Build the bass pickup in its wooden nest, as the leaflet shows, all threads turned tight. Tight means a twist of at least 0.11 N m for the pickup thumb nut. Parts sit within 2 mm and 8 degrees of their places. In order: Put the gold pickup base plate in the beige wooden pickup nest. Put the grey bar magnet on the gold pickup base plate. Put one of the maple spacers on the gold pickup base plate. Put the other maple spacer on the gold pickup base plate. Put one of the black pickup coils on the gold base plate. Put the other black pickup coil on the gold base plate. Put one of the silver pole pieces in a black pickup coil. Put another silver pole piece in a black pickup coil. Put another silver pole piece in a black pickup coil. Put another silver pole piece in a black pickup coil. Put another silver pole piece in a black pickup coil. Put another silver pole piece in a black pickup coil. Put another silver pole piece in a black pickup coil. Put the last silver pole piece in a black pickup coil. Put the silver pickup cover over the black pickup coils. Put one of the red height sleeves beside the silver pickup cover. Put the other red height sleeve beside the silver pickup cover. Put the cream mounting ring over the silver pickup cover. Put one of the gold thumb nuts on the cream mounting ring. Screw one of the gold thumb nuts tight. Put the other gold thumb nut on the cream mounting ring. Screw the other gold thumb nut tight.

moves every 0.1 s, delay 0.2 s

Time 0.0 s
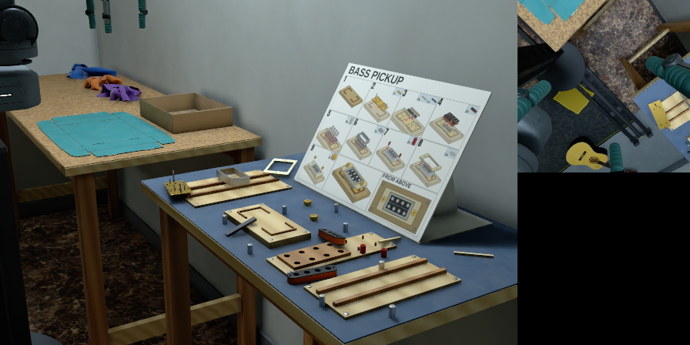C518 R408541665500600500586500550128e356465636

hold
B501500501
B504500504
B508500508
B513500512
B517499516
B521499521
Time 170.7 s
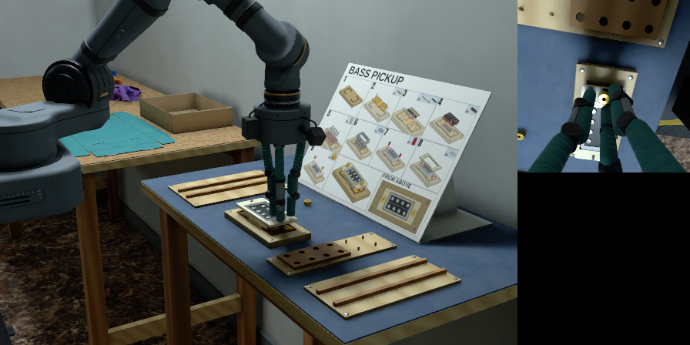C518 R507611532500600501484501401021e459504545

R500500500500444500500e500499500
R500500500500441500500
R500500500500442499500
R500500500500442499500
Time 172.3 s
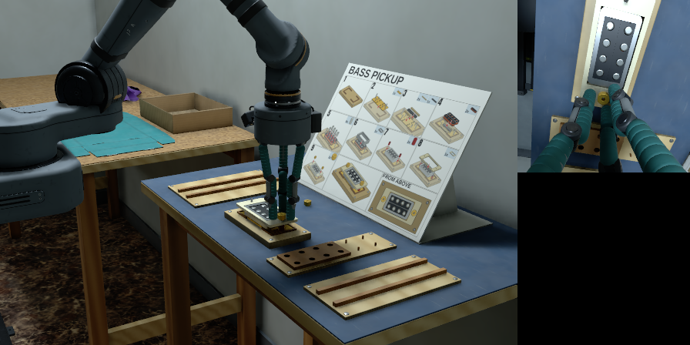C518 R507611532500600501499499600021e462500542

R500501499500442500500
R500500499500441500500
R500500500500441500500
R500500500500443500493
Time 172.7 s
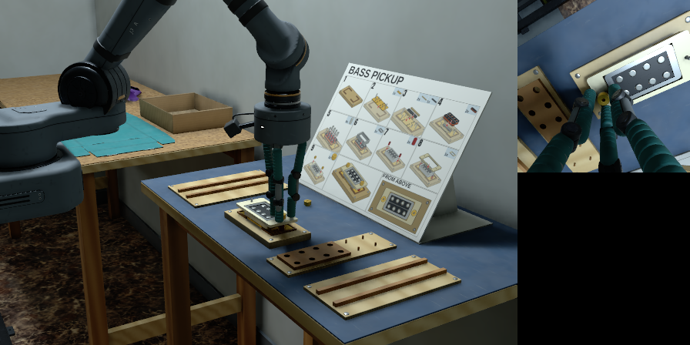C518 R506611532499600501429499571021e463498541

R500500500500461500500
R500500500500484500500
hold
R500500500500501500497
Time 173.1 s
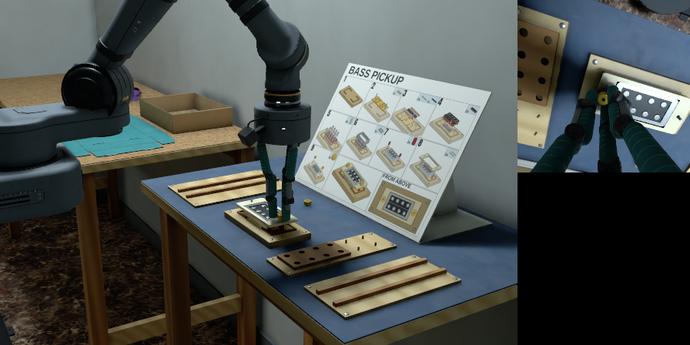C518 R506611532499600500400499499015e464497540

hold
R500500500500502500500
R500500500500520500500
R500500500500543500496
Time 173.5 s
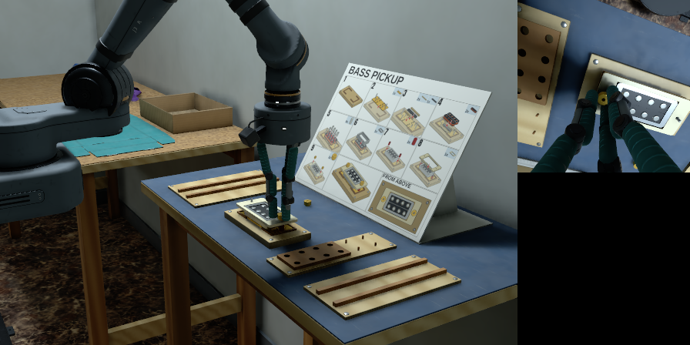C518 R506611532499600500400499499015e464497540

R500500500500555500508
R500500500500558500500
R500500500500559500500
R500500500500559500500
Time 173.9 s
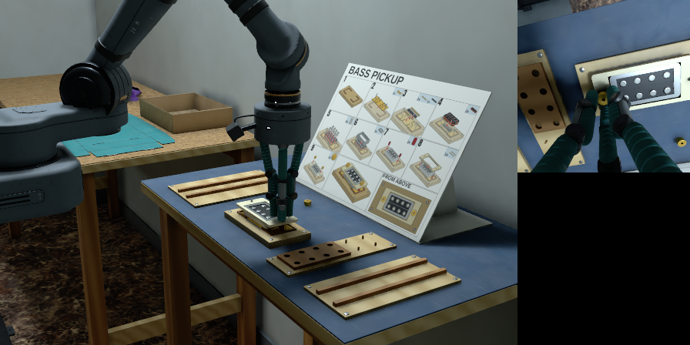C518 R506611532499600501420499560015e464498541

R500500500500559500500
R500500500500558500500
R500500500500558500500
R500500501500558500500
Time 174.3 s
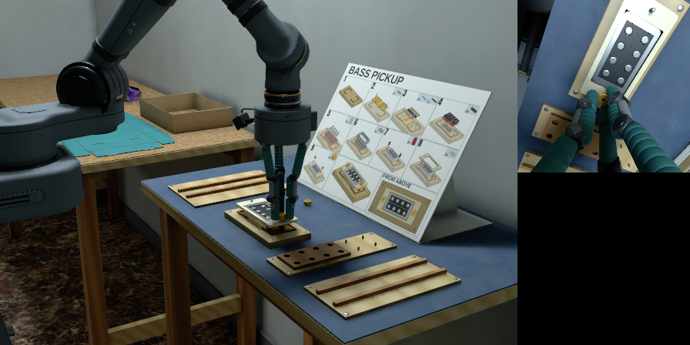C518 R507611532500600501496499600015e463499542

R500500501500559500500
R500500501500559500500e495505505
R500500500500559500500
R500500500500559500500
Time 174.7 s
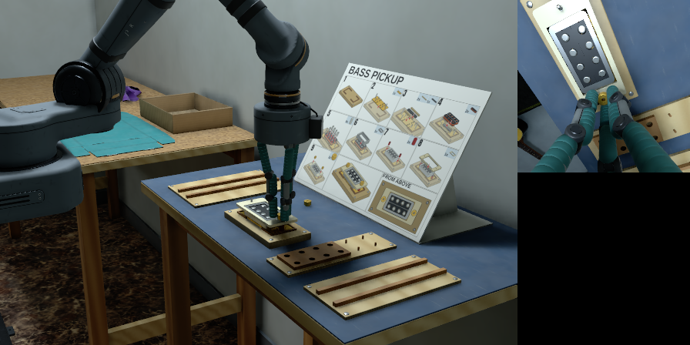C518 R507611532500600501575500566015e462500543

R500500500500559500500
R500500500500558500500
R500500500500558500500
R500500500500559500500
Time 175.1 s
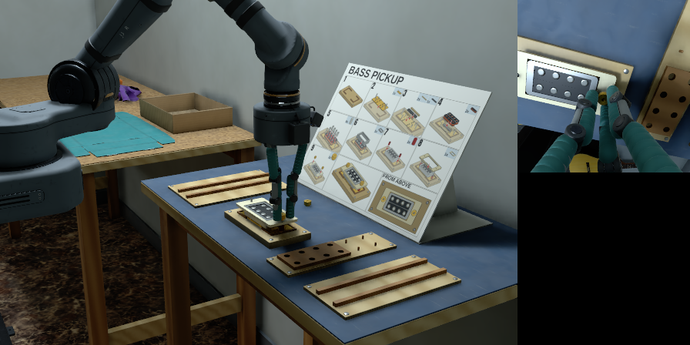C518 R506611532500600501599500484015e461502544

R500499500500558500500
R500499500500559501500
R500499500500559501500
R500500500500557500500
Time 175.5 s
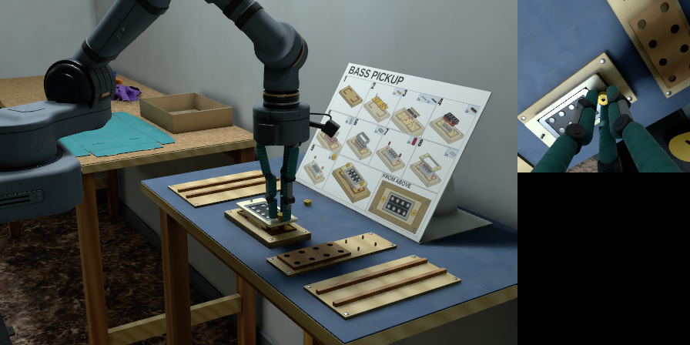C518 R506611532500600501550500413015e460503545

R500500500500539500500
R500499500500515500500
hold
hold
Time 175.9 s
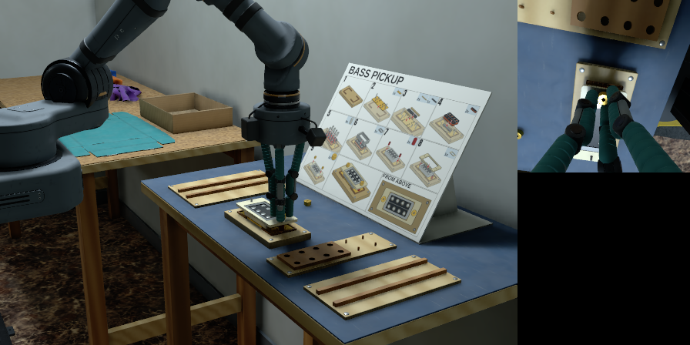C518 R506611532500600501484501401015e459505545

R500499500500500500510
R500500500500500500507
R500500500
hold
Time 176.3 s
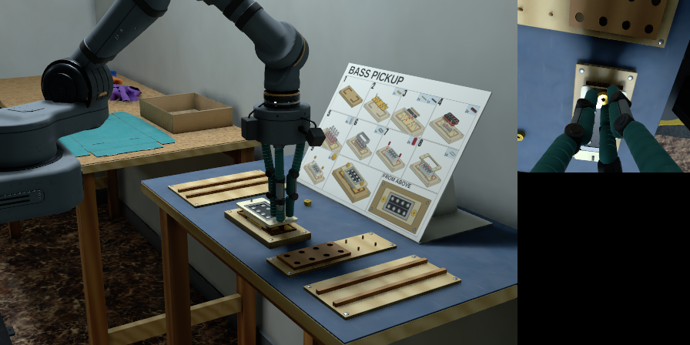C518 R506611532500600500484500401019e459505545

R500500500500491500500
R500500500500470500500
R500500500500452500500
R500500500500445500500
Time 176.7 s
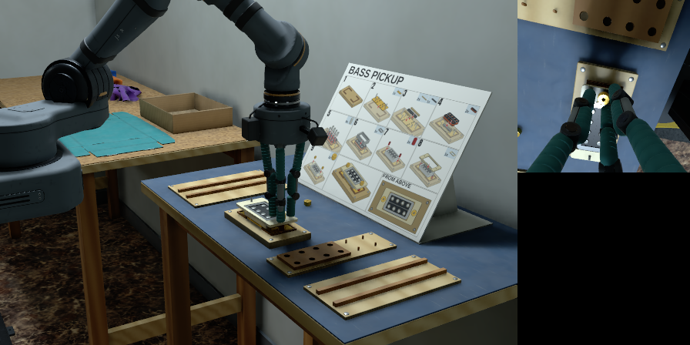C518 R506611532500600500495500400022e459504545

R500500500500445500500
R500500500500445500500
R500500500500445500500e500500500
R500500500500444500500
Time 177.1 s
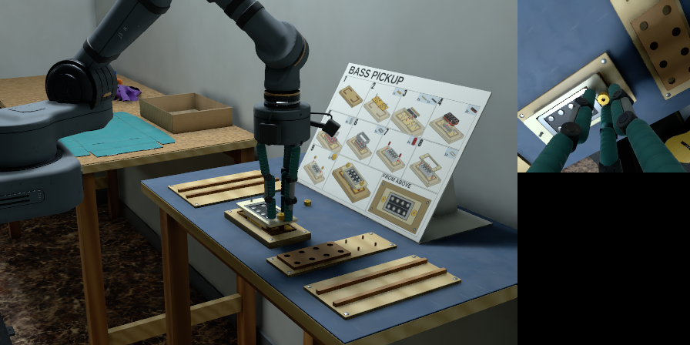C518 R507611532500600500569500428022e460503545

R499500500500444500500
R500500500500444500500
R500500500500444500500
R500500500500445500500
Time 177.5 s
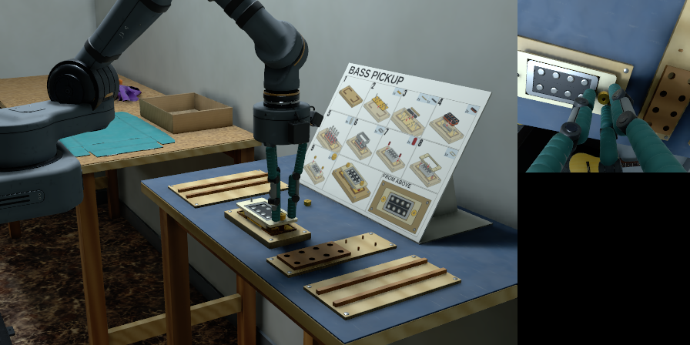C518 R506611532500600500600500504022e460502544

R500500500501445500500
R500500500501445500500
R501500500500444500500
R500500500500444500500
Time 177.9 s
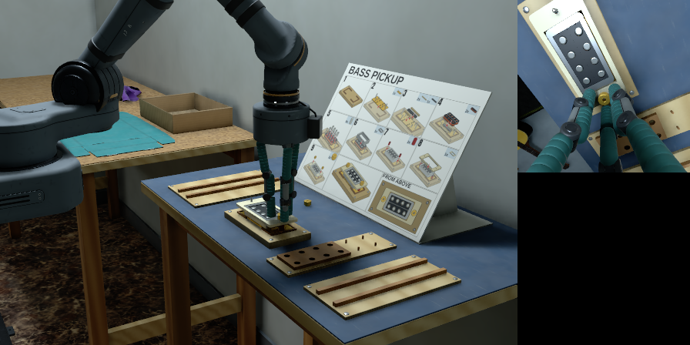C518 R506611532500600501563499577022e461501543

R500500500500445500500
R500500500500444500500
R500500500500444500500
R499500500500445500500
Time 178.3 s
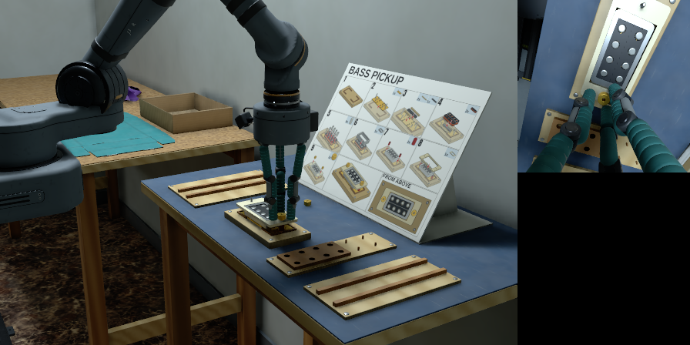C518 R507611532500600501484499599022e462499542

R500500500500445500500e501500499
R500500500500445500500
R500500500500445500500
R500500499500444500500
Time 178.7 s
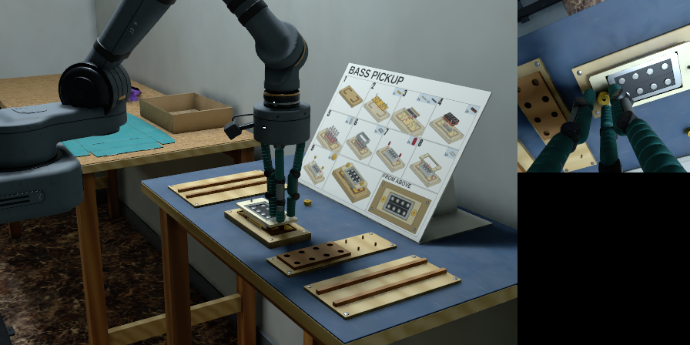C518 R507611532500600501416500554022e463498541

R500500499500453500492
R500500500500475500500
R500500501
hold
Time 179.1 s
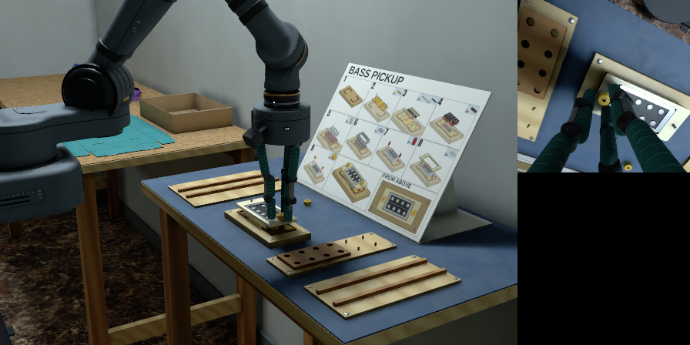C518 R506611532500600501401500484019e464497539

R500500500500500500497
hold
hold
hold
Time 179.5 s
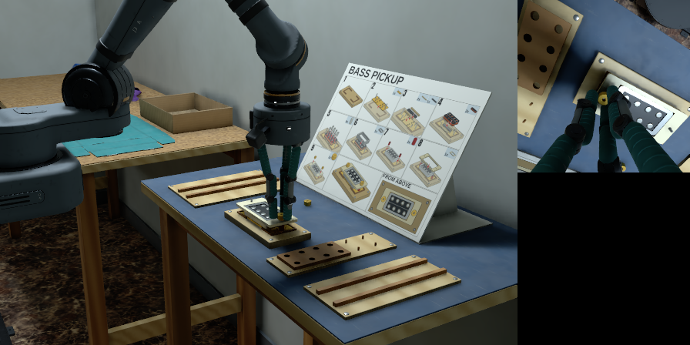C518 R507611532500600501402500481015e464497539

R500500500500524500496
R500500500500548500508
R500500501500556500500
R500500501500555500500
R500500500501556500500
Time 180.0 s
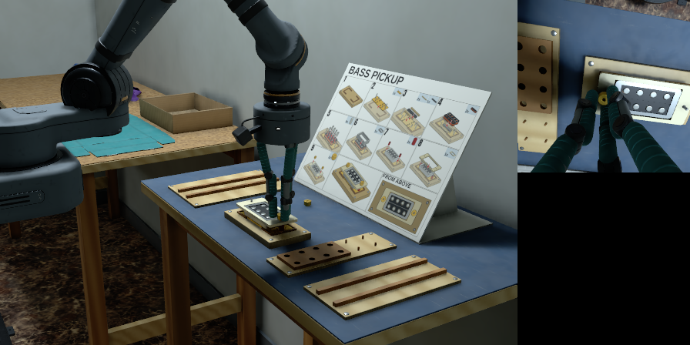C518 R506611532500600500404500527015e464497540

R500500500501556500500
R500500500500556500500
R500500500500555500500
R500500500500556500500
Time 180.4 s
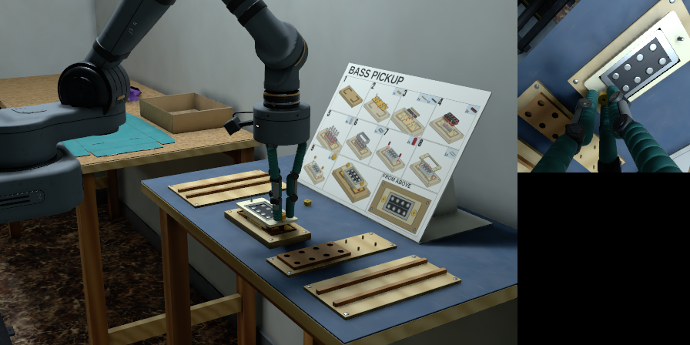C518 R506611532500600501447499585015e463498541

R501500500500556500500
R501500500500555500500
R500500500500556500500
R500500500500556499500
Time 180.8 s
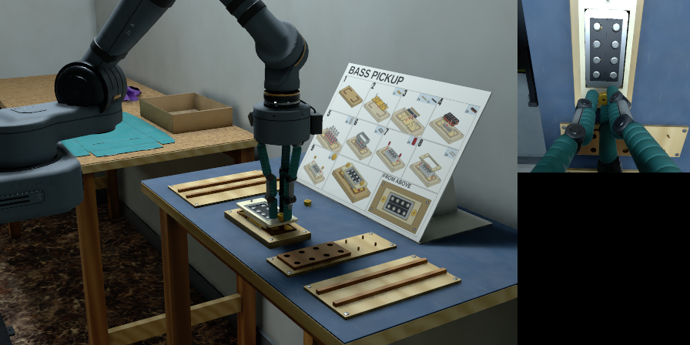C518 R506611532500600500538500592015e462500542

R500500500500556499500
R500500500500556500500e497506504
R500500500500556500500
R500500500499556500500
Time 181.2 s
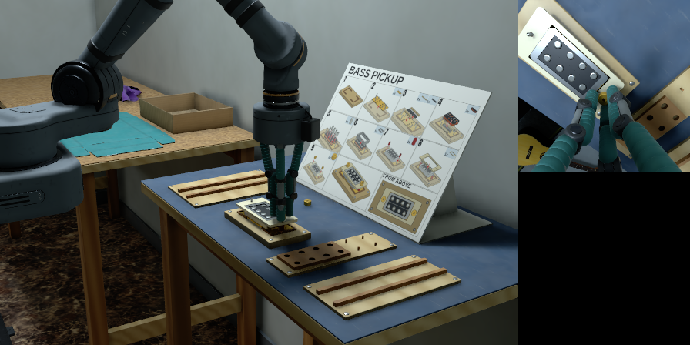C518 R506611532500600501594499533015e461501544

R500500500500556500500
R500500500500556500500
R500500500500556500500
R500500500500555500500
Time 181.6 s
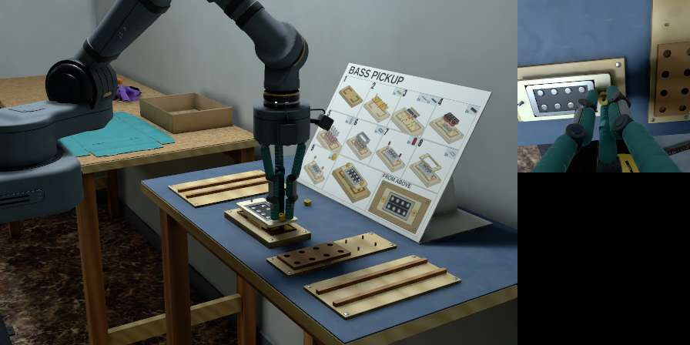C518 R506611532500600500587500450015e460503545

R500500500500556500500
R500500500500556500500
R500500500500552500500
R500500500500533500500
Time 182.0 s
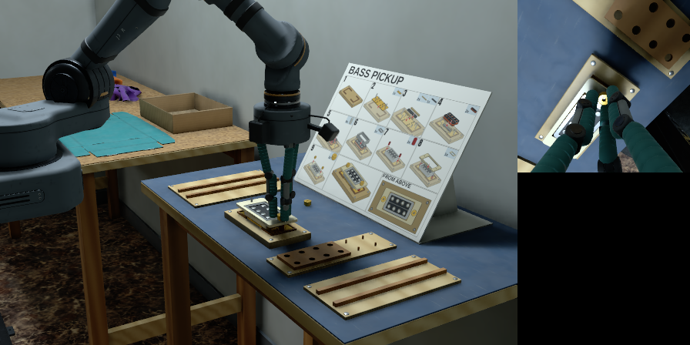C518 R507611532500600500531500405015e460504545

hold
hold
R500500500500500500500
hold
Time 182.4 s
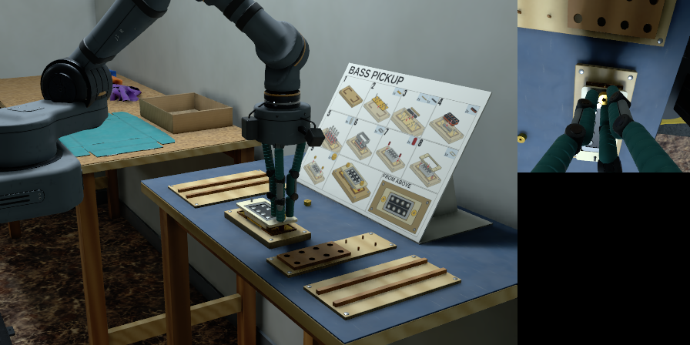C518 R507611532500600500481500402015e459505546

R500500500500500500510
R500500500500500500507
hold
hold
R500500500500496500500
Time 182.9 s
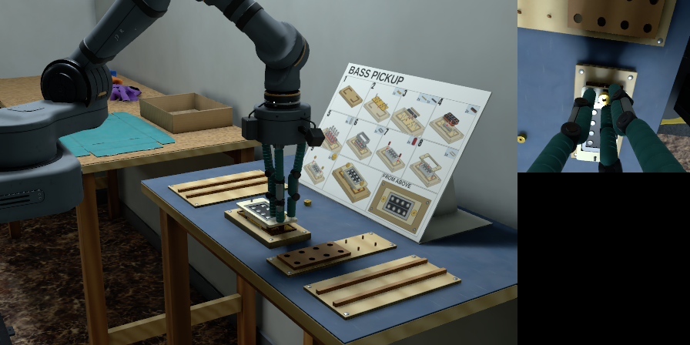C518 R507611532500600500481500402021e459505546

R500500500500476500500
R500500500500454500500
R500500500500444500500
R500500500500443500500
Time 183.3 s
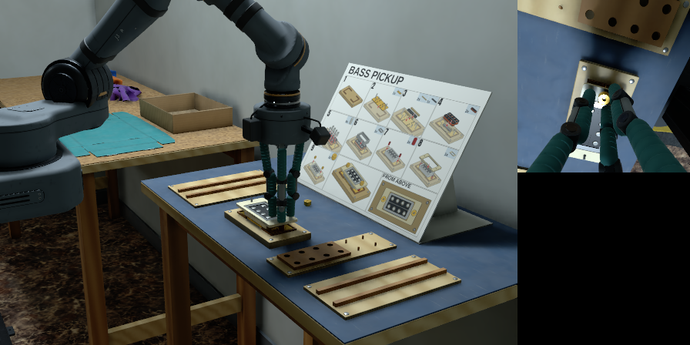C518 R506611532500600500507500400022e459505545

R500500500500443500500
R500500500500442500500
R500500500500442500500e501499499
R500500500500443500500
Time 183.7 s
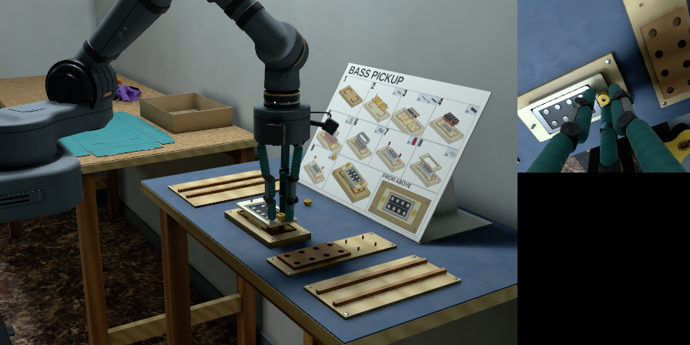C518 R507611532500600500573500432022e460503545

R500500501500443500500
R500500500500442500500
R500500499500442500500
R500500500500443500500
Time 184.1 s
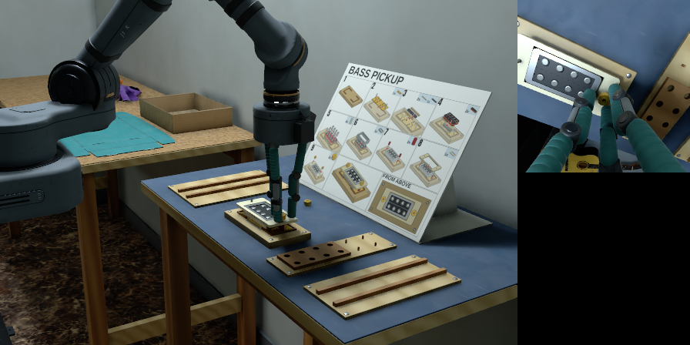C518 R507611533500600500599500512022e461502544

R500500500500443500500
R500500500500443500500
R500500500500442500500
R500500500500442501500
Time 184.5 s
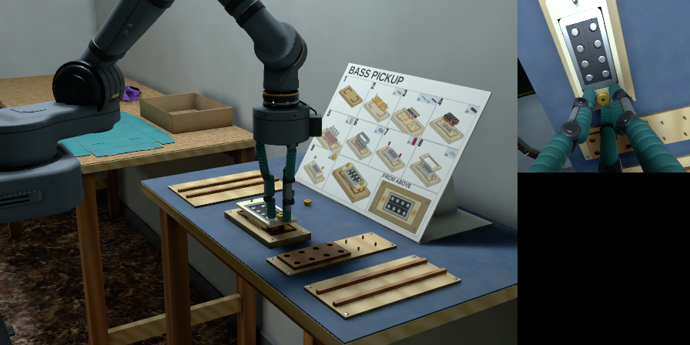C518 R506611532501600500545500589022e461500543

R500500500500442501500
R500501500500443500500e501500499
R500501500500443500500
R500500501500442500500
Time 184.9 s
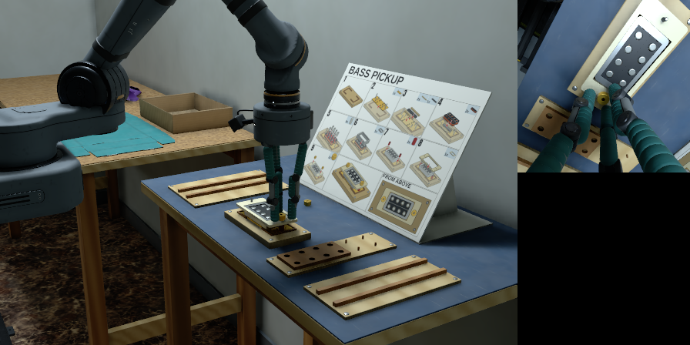C518 R507611532500600500460500592022e463499542

R500500500500443500500
R500500499500443500500
R500500500500443500500
R500500500500442500500
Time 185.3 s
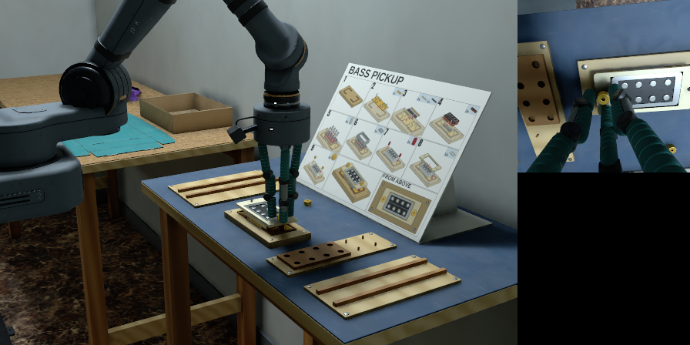C518 R506611532500600501404500529022e463498541

R500500500500442500500
R499500500500446500492
R500500500500467500500
hold
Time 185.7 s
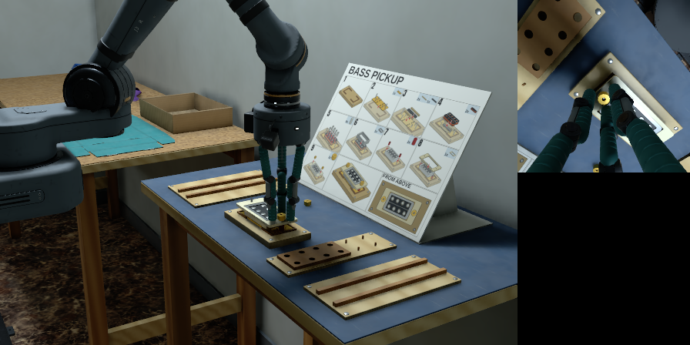C518 R506611532500600501416500446022e464497539

R500500500500499500500
R500500500500500500497
hold
hold
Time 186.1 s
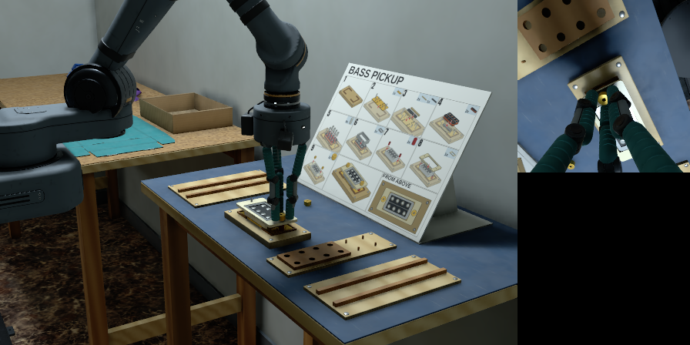C518 R506611532500600500428500430015e465496538

hold
R500500500500524500500
R500500500500548500500
R500500500500557500500
R500500500500557501500
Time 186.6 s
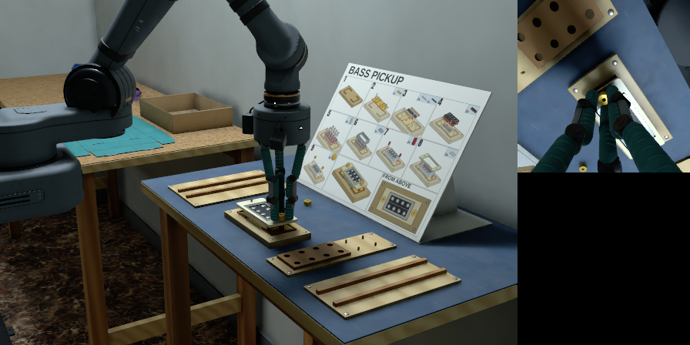C518 R506611532500600500419500441015e465496538

R500500500500557501500
R500500500500557500500e496505506
R500500501500557500500
R500500501500557500500
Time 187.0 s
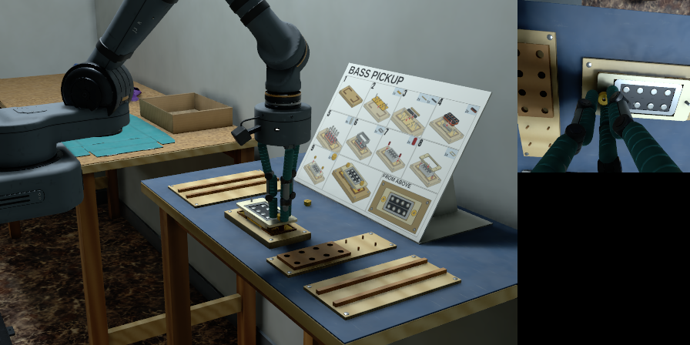C518 R507611532499600501406499533015e464497540

R500500500500557500500
R500500500500555500500
R500500500500541500500
R500500500500527500500
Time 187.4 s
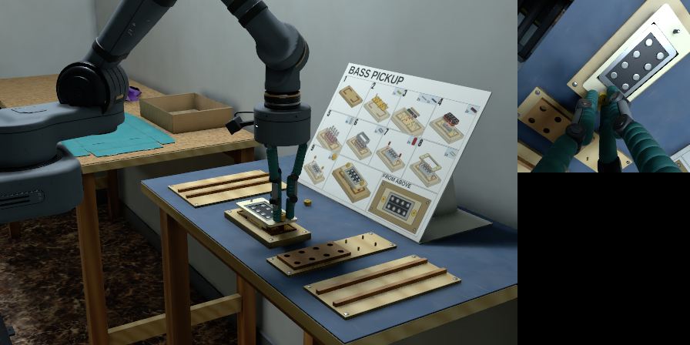C518 R506611532500600501455499589014e463499542

R500500500500520500500
R500500500500519500500
R500500500500518500500
R500500500500521500500
